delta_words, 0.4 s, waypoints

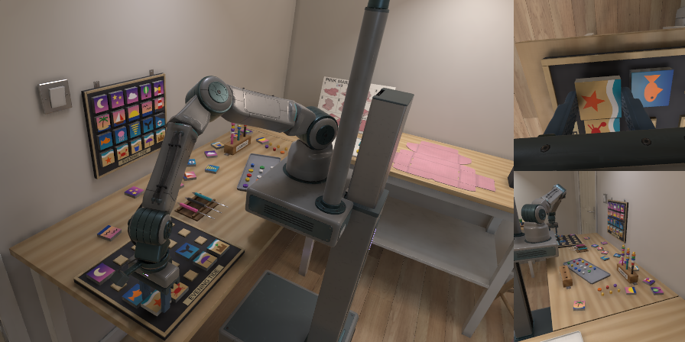R -177 691 573, 0 100 0, -88 0 48, 49. Base. Camera 1536, 5 48 87, 100 -9 0

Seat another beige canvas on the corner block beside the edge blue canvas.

R down 19 away 1 tipaway 0 close 6 B500500500
